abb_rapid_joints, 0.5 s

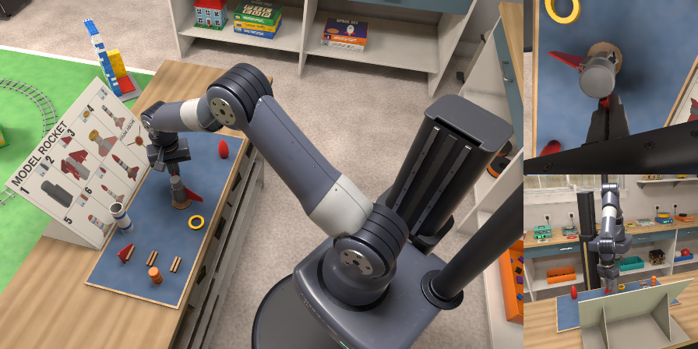R joints 78 62 60 0 58 38, 180 -564 97, 0 1 -100, 90 -44 0, 2. Torso joints 553. Base. Camera 445 115 970, -41 -46 -79, -75 67 0
MoveAbsJ [78.0,62.2,59.9,0.2,58.2,38.3], vmax, fine, tool0;
g_MoveTo 2.0;
Set_torso [552.9];
Set_base [0.0,0.0,0.0];

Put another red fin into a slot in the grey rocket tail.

MoveAbsJ [78.0,63.4,59.8,0.2,57.1,38.3], vmax, fine, tool0;
g_MoveTo 0.4;
